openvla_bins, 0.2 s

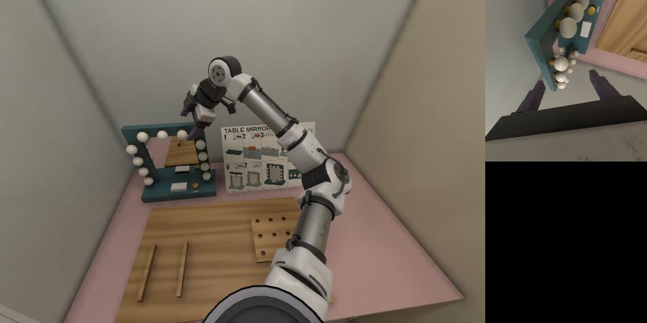R -179 -119 582, -61 45 65, 31 89 -32, 86. Base. Head 15 42. Camera 668, 0 -74 -67

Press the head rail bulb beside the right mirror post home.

129 120 134 100 134 133 199 128 128 128 128 128
